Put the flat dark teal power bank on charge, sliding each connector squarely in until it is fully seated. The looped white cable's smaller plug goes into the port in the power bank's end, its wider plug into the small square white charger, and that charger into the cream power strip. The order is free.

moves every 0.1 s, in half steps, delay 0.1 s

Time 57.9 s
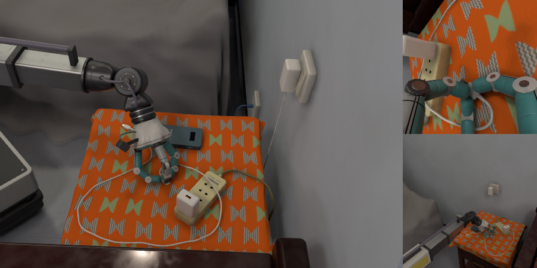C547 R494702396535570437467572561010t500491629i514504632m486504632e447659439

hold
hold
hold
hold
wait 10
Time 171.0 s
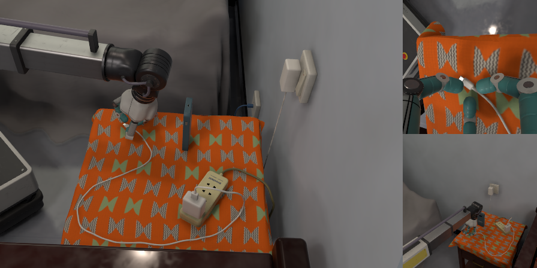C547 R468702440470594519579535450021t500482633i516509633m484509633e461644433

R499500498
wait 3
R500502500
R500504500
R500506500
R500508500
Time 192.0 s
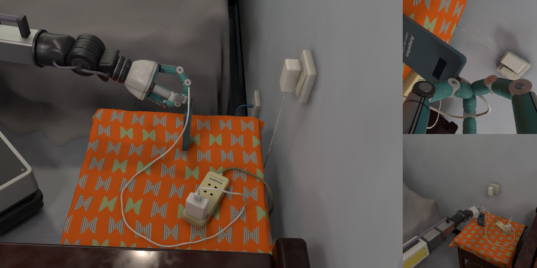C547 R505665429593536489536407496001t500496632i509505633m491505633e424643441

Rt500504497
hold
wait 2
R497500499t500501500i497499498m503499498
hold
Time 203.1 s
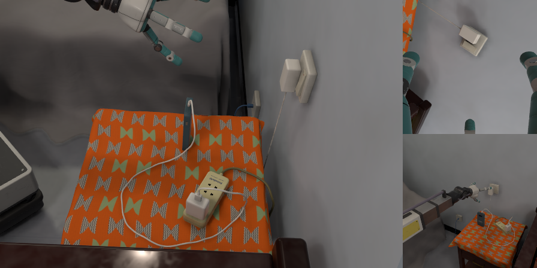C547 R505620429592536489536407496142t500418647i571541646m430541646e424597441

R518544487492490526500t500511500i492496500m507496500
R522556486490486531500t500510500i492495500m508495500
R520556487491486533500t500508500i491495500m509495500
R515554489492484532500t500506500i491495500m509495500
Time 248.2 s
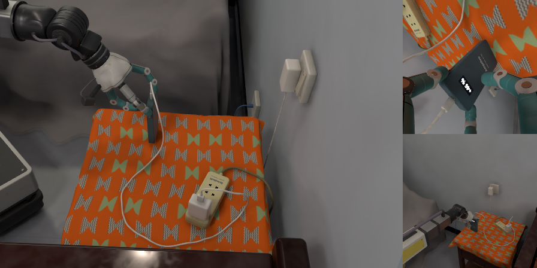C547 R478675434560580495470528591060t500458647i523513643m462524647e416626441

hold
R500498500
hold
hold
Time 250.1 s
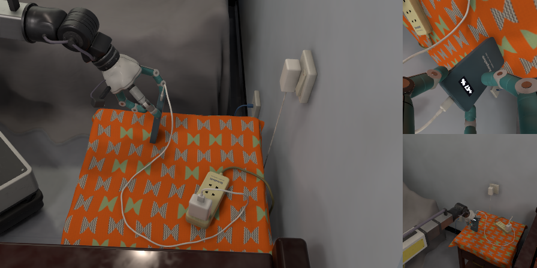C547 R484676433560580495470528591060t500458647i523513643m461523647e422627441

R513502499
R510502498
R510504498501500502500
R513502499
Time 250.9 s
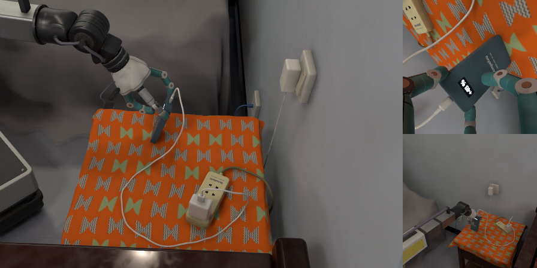C547 R488677433559581495469528591060t500458647i523513643m461523647e427627441

hold
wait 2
R502502499
R506502499
R511502500501500502500
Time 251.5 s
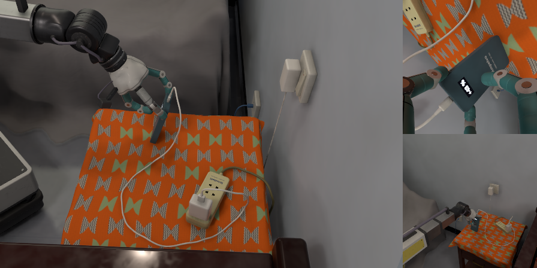C547 R487677433559581495469528591060t500458647i523513643m461523647e426627441

R513504499
R512504497501500502500
R512504497502500504500
R513504499
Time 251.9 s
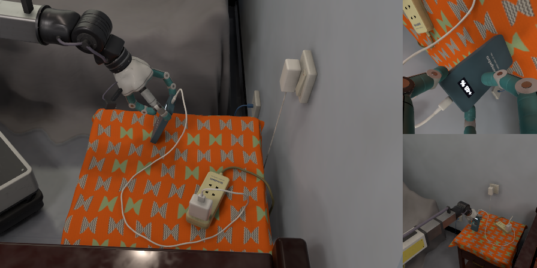C547 R490677433558581495469528591061t500458647i523513643m461523647e429627441

R511504500502500504500m514484496
R510504498502500504500
R510504498502500504500
R511504500502500504500
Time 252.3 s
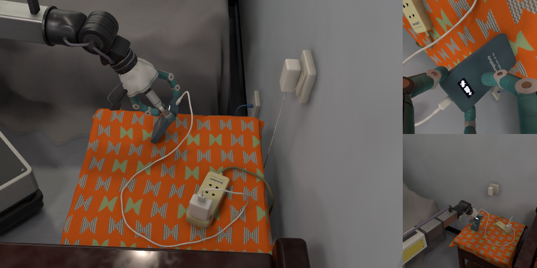C547 R492678433556583495468527591060t500458647i523513643m461523647e432627440

R511504500502500504500
R511504500500500504500
R510504498501500506500
R510504498
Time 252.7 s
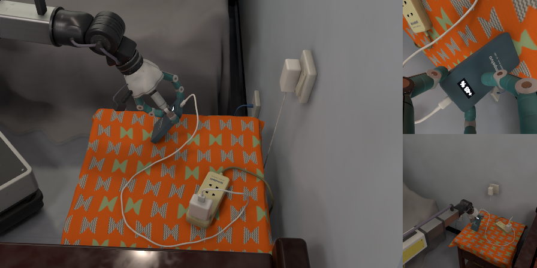C547 R494679433554584495467526591060t500458647i523513643m461523647e436627440

R510504498502502504500
R511506500502502504500
R511506500501500506500
R511506500501500506500
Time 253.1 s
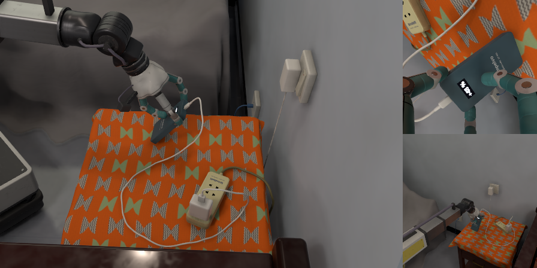C547 R497680432551586496467524591060t500458647i523513643m461523647e440627439

R511504500501500506500
R510504498
R510506498502500505500
R511506500502500505500
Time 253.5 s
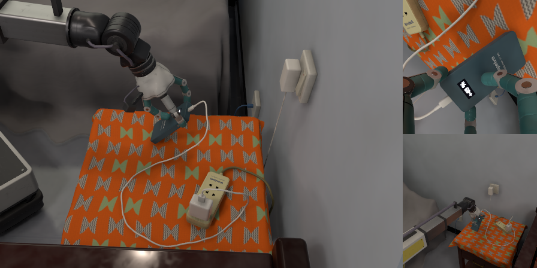C547 R499681432547588496466523591060t500458647i523513643m461523647e444627439

R511504500501500506500
hold
R502500499
hold
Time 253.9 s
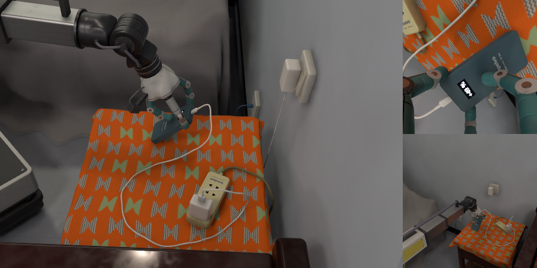C547 R500682432544590496465521591060t500458647i523513643m462524647e448627439

hold
R510506498501500506500
R519512498502500514500
R523516498502500519500
R519514498503500521500
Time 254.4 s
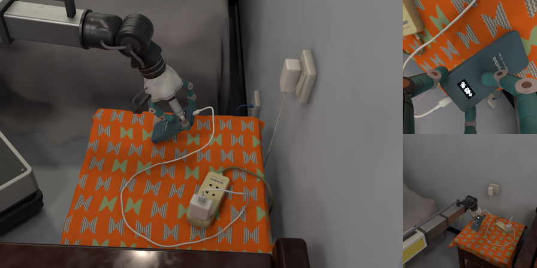C547 R502684432539592497464519591060t500458647i523513643m462524647e453627438

R517514499503500521500
R514514498502500523500
R514512498503500525500
R513510499503500525500
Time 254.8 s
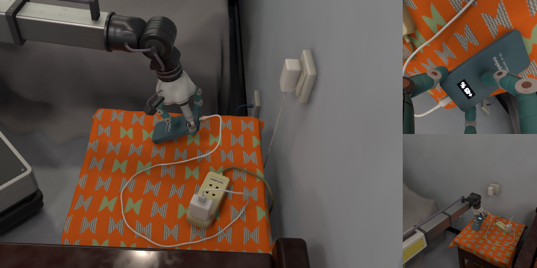C547 R505687432524597498462511592060t500458647i523513643m462523647e465627437

R511508500503500527500
R511506500502500528500
R508502499502500528500
R506498499503500527500
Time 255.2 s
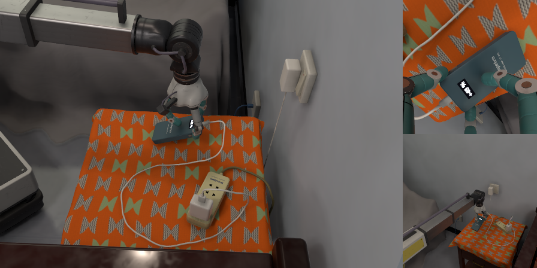C547 R507689431505600500460502592060t500458647i523513643m461523647e479627436

R504496500504500529500
R504494500502500530500
R504490500501500526500
R504488498501500522500
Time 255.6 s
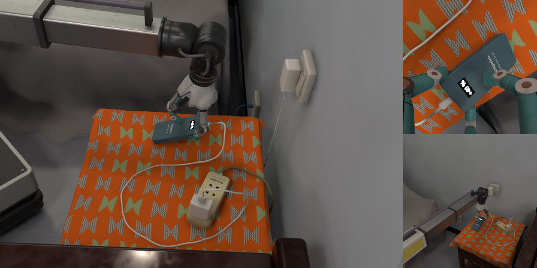C547 R507688431484599502461492592060t500458647i523513643m461523647e492627435

R504490498501500517500
R502494499501500513500
hold
R500498500
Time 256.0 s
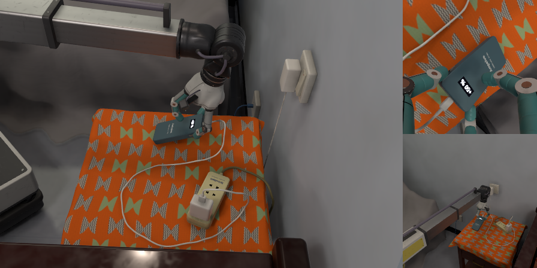C547 R508686431471596502462486592060t500457647i523513643m461523647e501627434

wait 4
R500500500
R500502500
R500504500
R500504500
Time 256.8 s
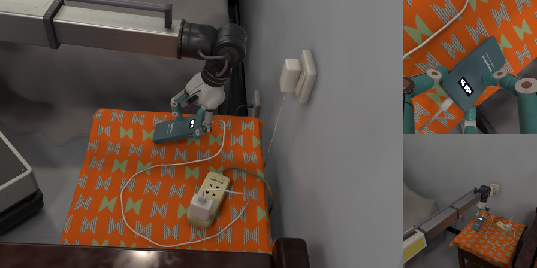C547 R508686431471596502462486592060t500457647i523513643m461523647e501627434

R500504500
R500506500
R500506500
R500506500
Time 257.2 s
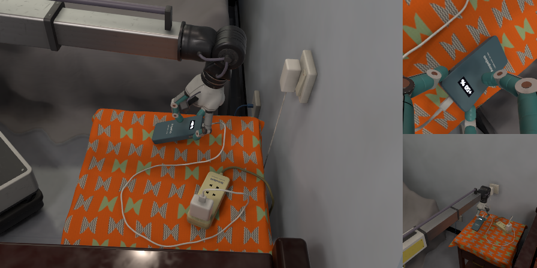C547 R508688431471596502462486592060t500457647i523513643m461523647e501629434

R500506500
R500508500
R500508500
R500510500
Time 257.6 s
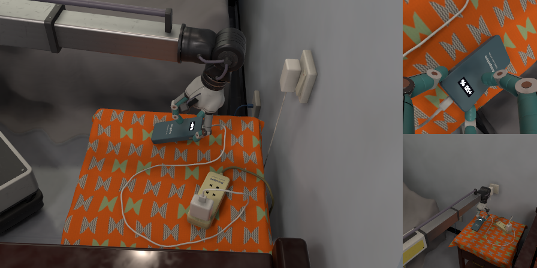C547 R508689431471596502462486592060t500457647i523513643m461523647e501630434

R500510500
R500510500
R500510500
R500510500
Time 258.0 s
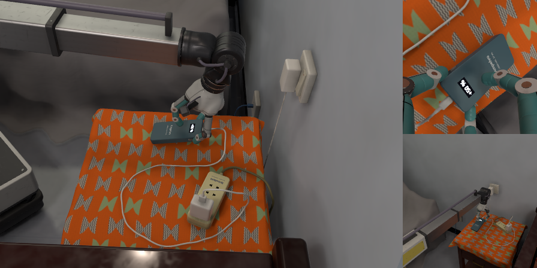C547 R508691431471596503462486592060t500457647i523513643m461523647e501632434

R500510500
R500510500
R500510500
R499510498
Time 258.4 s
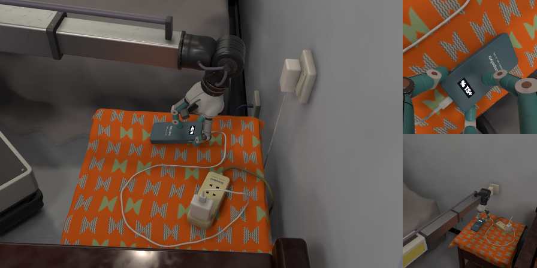C547 R508694431471596503462486592060t500457647i523513643m461523647e501634434

R499510498
R500510500
R500510500
R500510500
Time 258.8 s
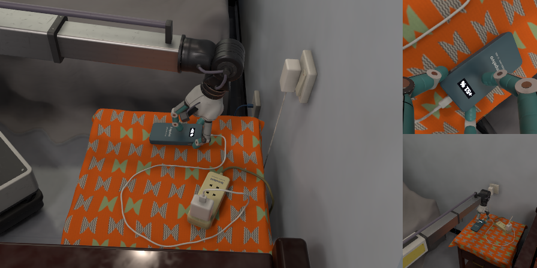C547 R508696431471596503462486592060t500457647i523513643m461523647e501637434

R500510500
R500508500
R500508500
R498508501
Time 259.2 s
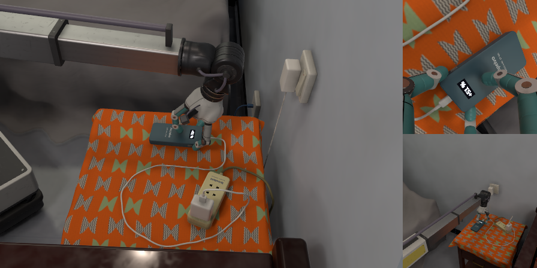C547 R508698431471596503462486592060t500458647i523513643m461523647e501639434

R498508501
R500506500
R500504500
R500504500
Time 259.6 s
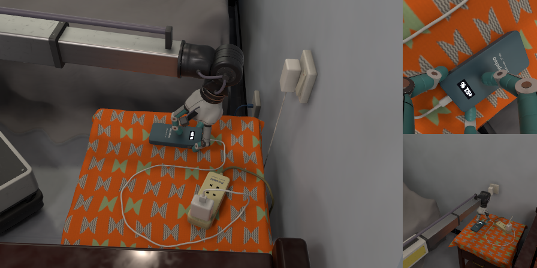C547 R508699431471596503462486592060t500458647i523513643m461523647e501640434

R500504500t500515497i498499500m519488496
R500504500
R500498500
hold
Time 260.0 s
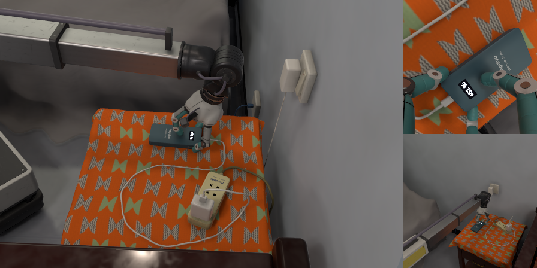C547 R508700431471596503463486592058t500459647i522513643m464526647e501641434

hold
hold
hold
Rm516487496
Rt500506499i508504502m508492498
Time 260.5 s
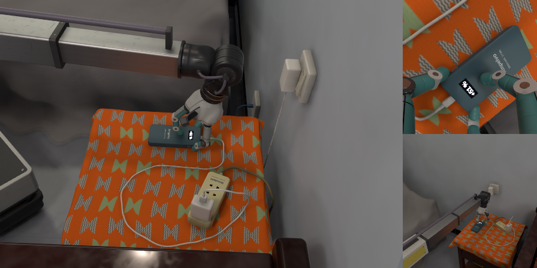C547 R508699431471596502463486592057t500459647i521512643m466528647e501641434

Rt500495500i518510503m497497500
Rt500490500i522513503m491499500
Rt500490500m490500500
Rt500493500m490500500
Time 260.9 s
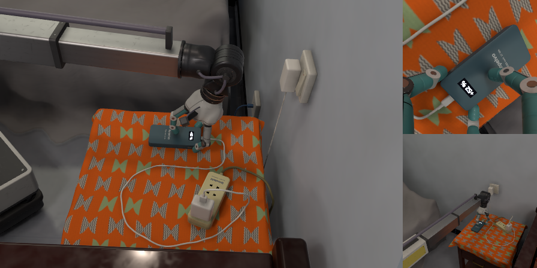C547 R508699431471596502462486592072t500454647i536520646m464527647e501641434

Rt500498500m495498500
hold
R500502500m497497500
hold
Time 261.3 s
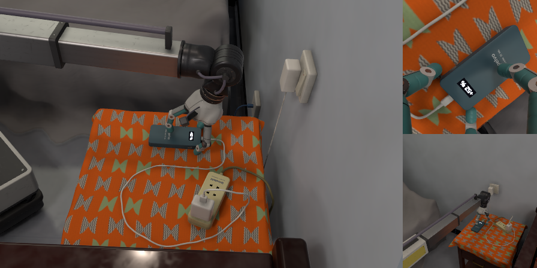C547 R508699432471596503462486592086t500449647i544525647m457527646e501641434

hold
Rm496497501
hold
Rm495497501
R499498498
R501488497e503488501
R502470499e503472501
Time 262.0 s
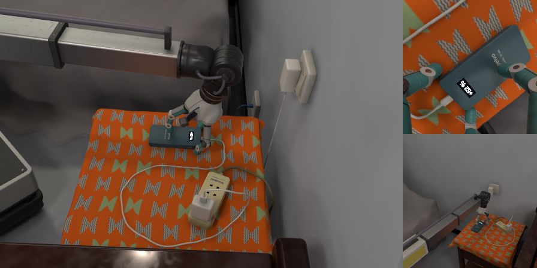C547 R508699432471596503462486591086t500449647i544526646m457526646e501641434

R500454500m499499500e505458502
R498442501m502501500e507452501
R500440500m503502500e508454499
R500440500e506454499
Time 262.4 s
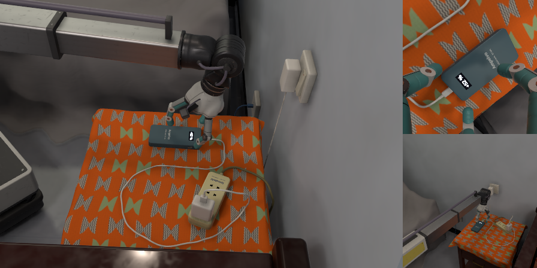C547 R508692431470595503462486592087t500449647i544526646m453524647e501633434

R500442500e502454499
R500444500e500454500
R500450500e496454500
R500466500e494464501
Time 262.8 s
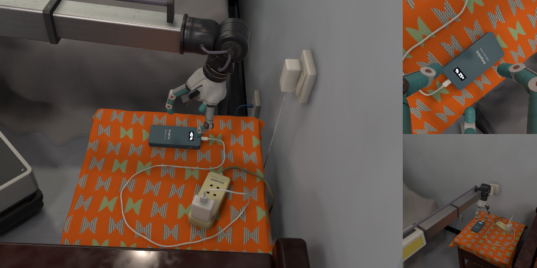C547 R508681431469595503463486592086t500449647i544526646m456526647e502623434

R500484500
R500498500
hold
hold
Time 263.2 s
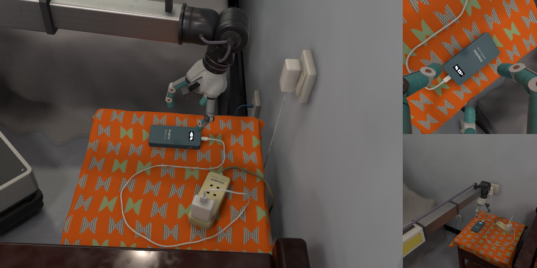C547 R508677431471596502462486592086t500449647i544526646m456526647e501618434

R481508502499500487500
R461514502499500474500
R449512503498500466500
R453508503498500466500
